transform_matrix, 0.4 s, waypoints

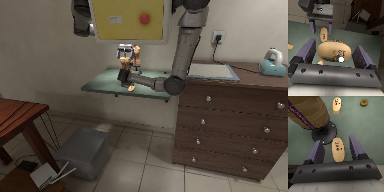R 268 139 900, 83 7 -56, 8 -100 0, 64. L 346 201 1051, -64 1 -77, 1 100 0, 94. Base. Camera -644 -200 1340, 83 22 -51, 24 -97 -3
right matrix: 0.558 0.083 0.825 0.268 0.049 -0.997 0.067 0.139 0.828 0.003 -0.561 0.900; gripper: 0.064
left matrix: -0.765 0.011 -0.644 0.346 0.009 1.000 0.007 0.201 0.644 -0.001 -0.765 1.051; gripper: 0.094
base: 0.000 0.000 0.000

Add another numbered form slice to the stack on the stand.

right matrix: 0.558 0.085 0.826 0.269 0.049 -0.996 0.070 0.143 0.829 0.001 -0.560 0.893
left matrix: -0.765 0.011 -0.644 0.346 0.009 1.000 0.006 0.200 0.644 -0.001 -0.765 1.051
